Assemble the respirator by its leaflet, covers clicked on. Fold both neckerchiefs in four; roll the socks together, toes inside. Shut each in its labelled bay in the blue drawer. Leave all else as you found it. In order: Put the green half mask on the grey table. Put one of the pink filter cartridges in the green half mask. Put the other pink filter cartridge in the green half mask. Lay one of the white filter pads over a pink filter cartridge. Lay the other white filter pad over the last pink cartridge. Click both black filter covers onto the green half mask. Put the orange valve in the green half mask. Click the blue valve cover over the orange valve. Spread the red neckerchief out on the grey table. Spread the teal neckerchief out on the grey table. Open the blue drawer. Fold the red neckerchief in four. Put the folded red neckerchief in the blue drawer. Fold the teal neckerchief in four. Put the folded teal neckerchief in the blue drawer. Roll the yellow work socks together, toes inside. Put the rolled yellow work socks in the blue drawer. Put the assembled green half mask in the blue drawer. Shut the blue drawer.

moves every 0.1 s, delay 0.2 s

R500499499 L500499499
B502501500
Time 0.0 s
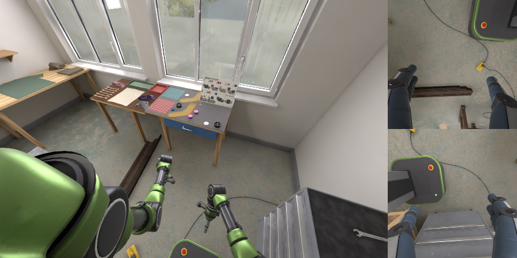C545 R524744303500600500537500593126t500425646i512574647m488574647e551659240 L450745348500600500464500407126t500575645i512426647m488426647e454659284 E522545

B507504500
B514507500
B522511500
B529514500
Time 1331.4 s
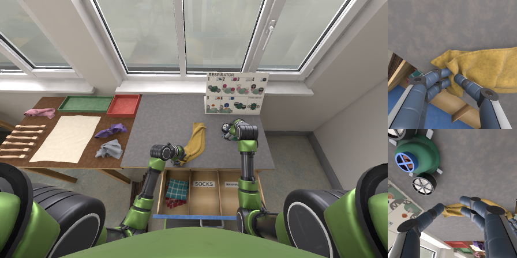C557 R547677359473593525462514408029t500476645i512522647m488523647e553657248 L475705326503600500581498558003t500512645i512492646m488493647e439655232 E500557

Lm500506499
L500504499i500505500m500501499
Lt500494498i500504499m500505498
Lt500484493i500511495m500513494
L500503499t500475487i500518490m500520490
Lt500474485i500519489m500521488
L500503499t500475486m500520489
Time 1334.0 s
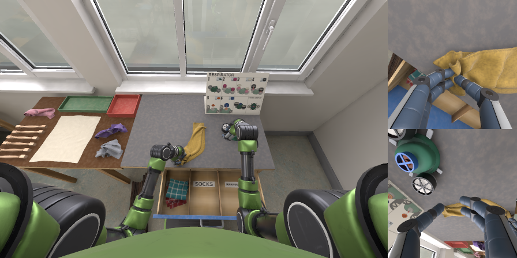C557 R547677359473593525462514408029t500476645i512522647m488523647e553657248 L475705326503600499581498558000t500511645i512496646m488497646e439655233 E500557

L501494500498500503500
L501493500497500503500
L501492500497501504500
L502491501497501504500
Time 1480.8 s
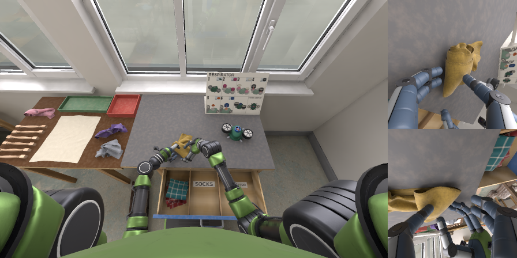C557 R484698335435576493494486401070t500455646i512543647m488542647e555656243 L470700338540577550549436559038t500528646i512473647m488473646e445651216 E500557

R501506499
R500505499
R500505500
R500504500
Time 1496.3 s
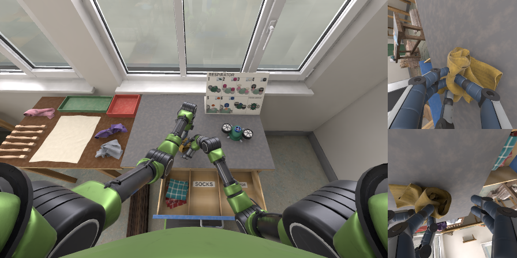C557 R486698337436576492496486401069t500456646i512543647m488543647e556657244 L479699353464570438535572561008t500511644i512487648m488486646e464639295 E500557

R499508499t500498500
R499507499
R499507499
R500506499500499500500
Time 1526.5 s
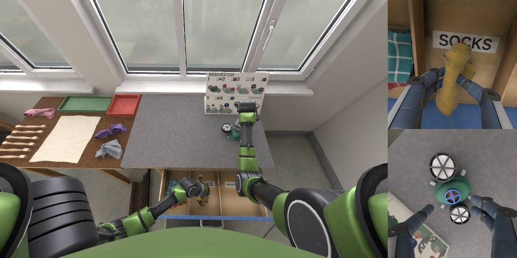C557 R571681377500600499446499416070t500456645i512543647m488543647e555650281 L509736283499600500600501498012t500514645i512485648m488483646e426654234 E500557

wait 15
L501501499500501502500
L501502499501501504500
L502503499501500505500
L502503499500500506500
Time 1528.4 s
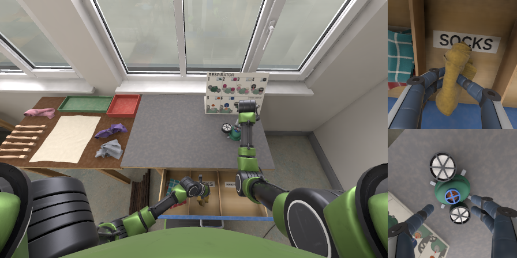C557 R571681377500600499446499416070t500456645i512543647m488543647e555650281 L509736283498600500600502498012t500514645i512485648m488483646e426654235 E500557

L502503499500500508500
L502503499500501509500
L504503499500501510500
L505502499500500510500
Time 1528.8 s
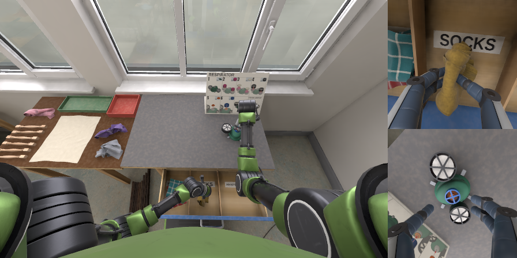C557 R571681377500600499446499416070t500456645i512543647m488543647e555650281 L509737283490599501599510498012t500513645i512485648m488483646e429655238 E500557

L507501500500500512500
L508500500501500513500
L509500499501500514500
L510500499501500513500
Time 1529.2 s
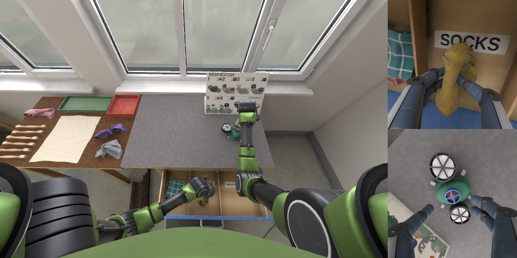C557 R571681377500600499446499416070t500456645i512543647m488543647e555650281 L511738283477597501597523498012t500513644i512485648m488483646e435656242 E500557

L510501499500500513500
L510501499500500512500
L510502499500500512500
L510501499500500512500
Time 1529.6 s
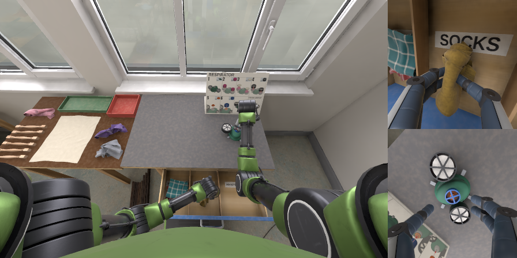C557 R571681377500600499446499416070t500456645i512543647m488543647e555650280 L514738283463593501593537498012t500513644i512485648m488483646e444656247 E500557

L510501499500500512500
L510501499500500511500
L507500499500500508500
hold
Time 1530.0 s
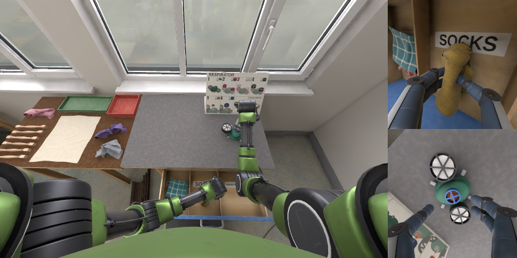C557 R571681377500600499446499416070t500456645i512543647m488543647e555650280 L517739283449586501586551498012t500513644i512485648m488483646e455656251 E500557

hold
hold
hold
L500500500
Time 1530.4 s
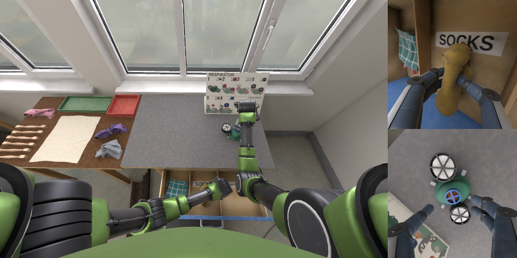C557 R571681377500600499446499416070t500456645i512543647m488543647e555650280 L518739283445584501584555498012t500513644i512485648m488483646e457655252 E500557

hold
L500500500500500499500t500486494i500517493
L501499499500500497500t500495497i500508495m500504498
L503499499500500493500t500512501i500492498m500491500
L504499499500500491500t500523501i500482498m500483500
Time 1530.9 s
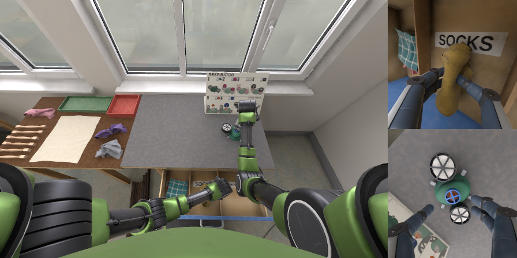C557 R571681377500600499446499416070t500456645i512543647m488543647e555650280 L518739283447585501585553498013t500513644i512484648m488482646e457655252 E500557

L504498499500500490500t500523501i500480499m500482500
L504497499500500490500t500518500i500484499
L504497499500500490500t500507500i500493500m500495500
L504497499500500490500t500501500i500499500
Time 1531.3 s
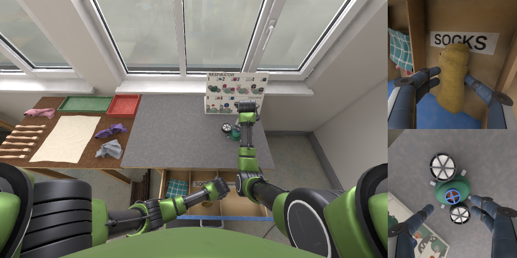C557 R571681377500600499446499416070t500456645i512543647m488543647e555650280 L520738283456590501590544498055t500537645i512465647m488465646e452656251 E500557

L504497500500500489500
L504496500500500489500t500498500
L503496499500500489500
L504496499500500490500
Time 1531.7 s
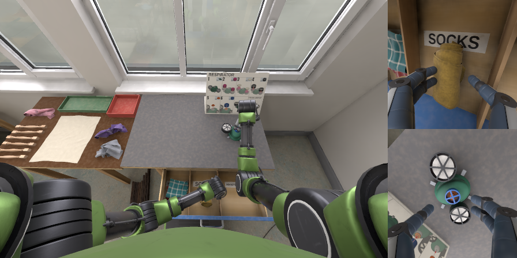C557 R571681377500600499446499416070t500456645i512543647m488543647e555650280 L522737283468595501595532498057t500538645i512464647m488464646e447656249 E500557

L504496499500500490500
L504496499500500490500
L504495499500500489500
L503495499500500489500
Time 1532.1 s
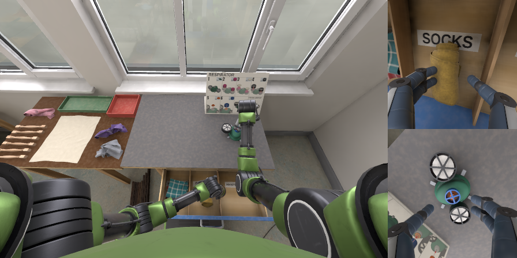C557 R571681377500600499446499416070t500456645i512543647m488543647e555650280 L524736283481598501598519498056t500537645i512464647m488464646e443657247 E500557

L502495500500500490500
L500496500500500493500
L500496500
hold
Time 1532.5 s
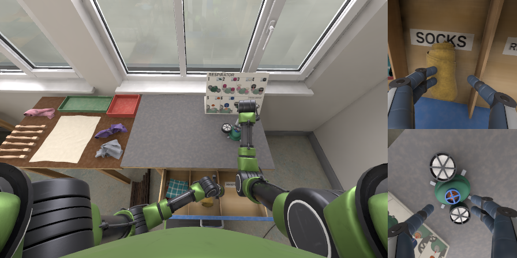C557 R571681377500600499446499416070t500456645i512543647m488543647e555650281 L525735283490600500600510498056t500537645i512464647m488464646e439656245 E500557

hold
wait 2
L499497499
L499494499
L499491499500500499500
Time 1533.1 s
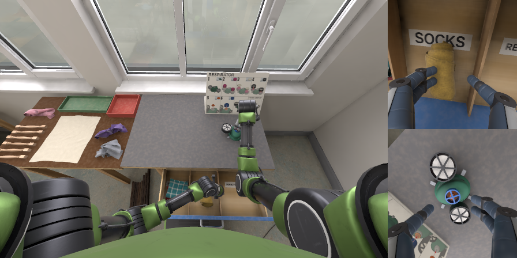C557 R571681377500600499446499416070t500456645i512543647m488543647e555650281 L525734283492600500600508498056t500537645i512464647m488464646e438656244 E500557

L499489499
L499487499500500498500
L499486499
L499485499500500498500
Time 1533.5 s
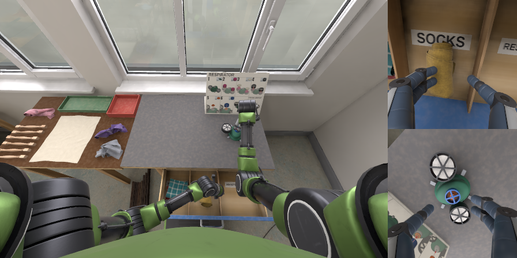C557 R571681377500600499446499416070t500456645i512543647m488543647e555650281 L525731283492600500600508498056t500537645i512464647m488464646e437656243 E500557

L498484499500500498500
L497482499
L496480500500500498500
L494478500
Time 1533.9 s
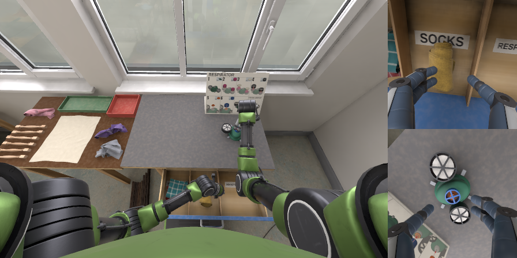C557 R571681377500600499446499416070t500456645i512543647m488543647e555650281 L525726283495600500600505498056t500537645i512464647m488464646e435656242 E500557

L492477499500500498500
L490474499500500498500
L489472499500500498500
L488470499500500498500
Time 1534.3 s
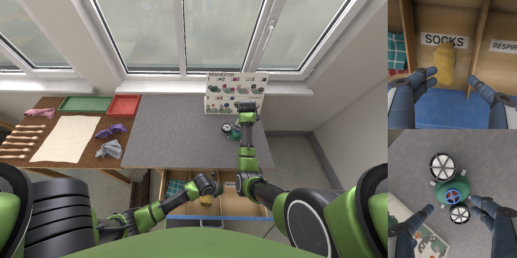C557 R571681377500600499446499416070t500456645i512543647m488543647e555650281 L523719283497600500600503498056t500537645i512464647m488464646e431656240 E500557

L487471498500500498500
L491479498
L495489499
hold
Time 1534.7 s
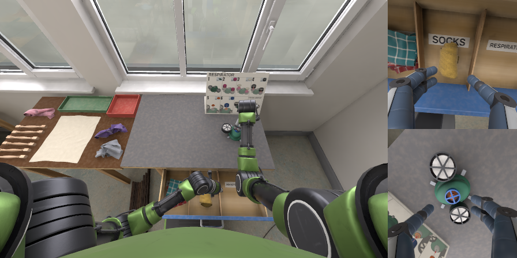C557 R571681377500600499446499416070t500456645i512543647m488543647e555650281 L519709283500600500600500498056t500537645i512464647m488464646e428655237 E500557

hold
hold
R499501499t500505500i500495500m500495500 L498492500
R499503498 L495485500
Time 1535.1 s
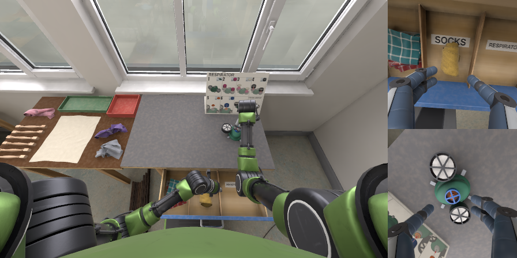C557 R571681377500600499446499416070t500456645i512543647m488543647e555650281 L518707283500600500600500498056t500537645i512464647m488464646e427655237 E500557

R500505498t500505500m500495500 L491480501
R500505499m500498500 L489480502500499500500
R500505499t500509499i500493499m500494499 L486480504
R500505499t500504500i500497500m500497500 L484481505500498500500
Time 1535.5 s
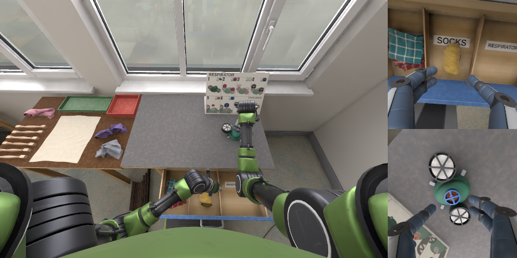C557 R571683377500600499446499416060t500461645i512538647m488538647e555650280 L516702283500600500600500498056t500537645i512464647m488464646e427655236 E500557

R500505499t500510499i500492499m500492499 L481482506500498500500
R500505499t500497501i500501500m500501501 L480482506500498500500
R500505499i500502500 L479483507500498500500
R500506499 L477483508500497500500
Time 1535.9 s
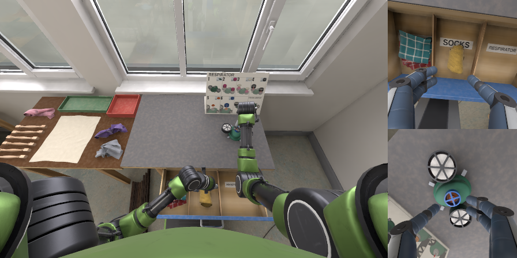C557 R571685377500600499446499416046t500469645i512532646m488532646e555650280 L510695285500600500600500501056t500537645i512464647m488464646e425654233 E500557

R500506499m500502500 L473484511500496501500
R500505499 L470484514501496501500
R500505498 L465485518501495501500
R500506498 L460485521500494500500
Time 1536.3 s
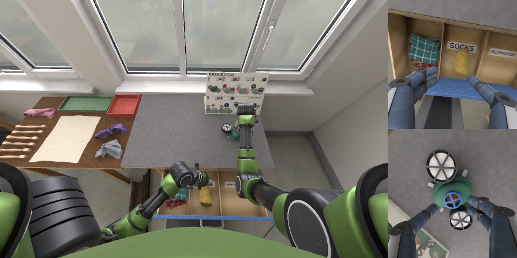C557 R571687377500600499446499416055t500463646i512535646m488536647e555651279 L501690289500600500600500505056t500537645i512464647m488464646e425653228 E500557

R499506499 L457486524500493500500
R499506499 L456487526500493500500
R500506499 L456488527501493501500
R500506499 L456490527500493501500
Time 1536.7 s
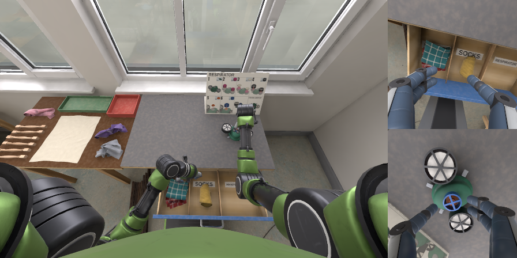C557 R571689377500600499446499416055t500463646i512535646m488536647e555651279 L488685297501600500599499512056t500537645i512464647m488464646e429652222 E500557

R500506499 L458491526500493501500
R500505499 L461493526500493501500
R500505499 L463494525501493501500
R500504499 L464495524501493501500
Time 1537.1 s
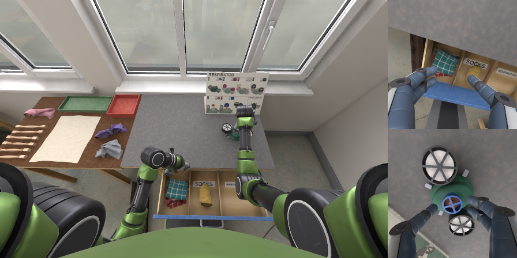C557 R571691377500600499446499416055t500463646i512535646m488536647e555651278 L473682307501600500598499520056t500537645i512464647m488464646e437653223 E500557

R500503499 L465495524500493501500
R500502499 L466496524500492501500
R500502499 L466496524500492501500
R500502499 L467497525500492501500
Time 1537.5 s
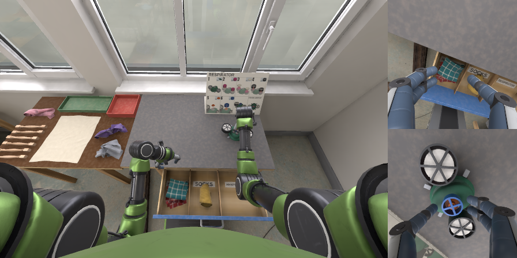C557 R571693377500600499446499416055t500463646i512535646m488536647e555651278 L461681315501600500596499529056t500537645i512464647m488464646e442655229 E500557

L468498524500492501500
R500501500 L470498523500493501500
L479498516500495500500
hold
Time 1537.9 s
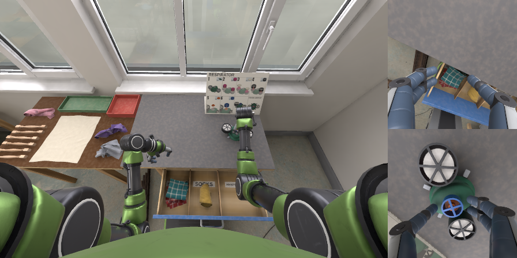C557 R571694377500600499446499416055t500463646i512535646m488536647e555651277 L450680323500600500593500537056t500537645i512464647m488464646e444656237 E500557

R500499499 L496499502
hold
L500500499501500501500
L500500499
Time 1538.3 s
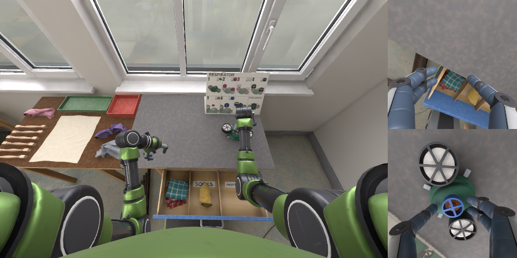C557 R574694375500600499447499415055t500463646i512535646m488536647e558652275 L450680323501600500592499540056t500537645i512464647m488464646e447657237 E500557

hold
hold
Rt500505500i500495500m500495500
R499498499
Rt500505500i500495500m500495500
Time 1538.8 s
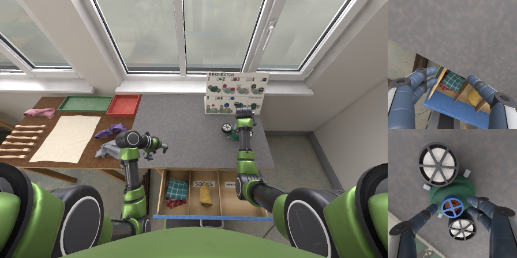C557 R571694377500600499446499416054t500464646i512535647m488535647e555651277 L448680326500600501592500539056t500537645i512464647m488464646e444656239 E500557

Rt500506500i500495500m500495500
R500499499t500506500i500495500m500494500
Rt500506500i500495500m500494500
Rt500506500i500495500m500494500
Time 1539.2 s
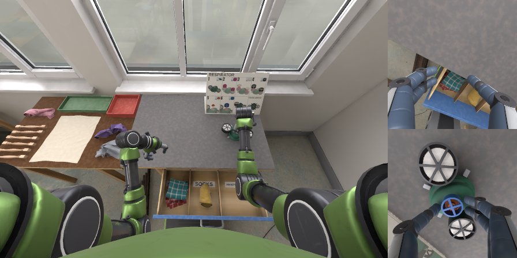C557 R571693377500600499446499416040t500471646i512528647m488529647e555651277 L448680326500600501592500539056t500537645i512464647m488464646e444656239 E500557

Rt500501500i500495500m500494500
Ri500495500m500494500
Ri500500499m500494500
Ri500501500m500497500
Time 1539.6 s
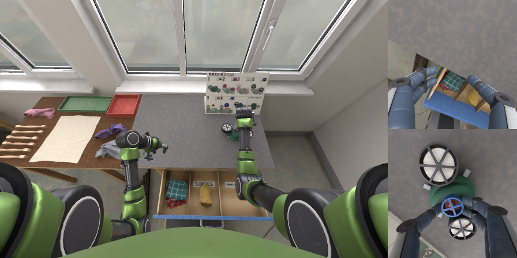C557 R573694375500600499447499415033t500473646i512524647m488522647e558652275 L450680323500600501592500540056t500537645i512464647m488464646e447657236 E500557

Rt500508498i500495499m500496499
Rt500513496i500491498m500493497
Rt500509498i500494499m500495498
Rt500509497i500493498m500494497
Rt500510497i500492498m500492497
Rt500511497i500491498
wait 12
R500498499
R500496499
R500495499
R500493499
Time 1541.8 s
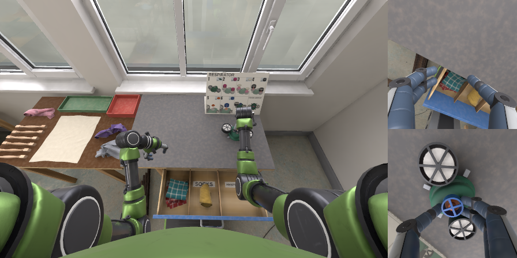C557 R573694375500600499447499415030t500475645i512524647m488521646e558652275 L450680323500600501592500540056t500537645i512464647m488464646e447657236 E500557

R500492499
R500491499t500511497i500490497m500491498
R500489500i500491497m500492498
R500487500t500512496i500489496m500491497
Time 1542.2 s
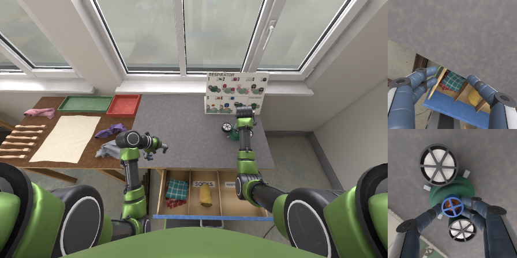C557 R574692375500600499447499415030t500475645i512524647m488521646e558652275 L450680323500600501592500540056t500537645i512464647m488464646e447657236 E500557

R500487500t500514496m500490497
R500487499t500515495i500487496m500488496
R500487499
R500488499
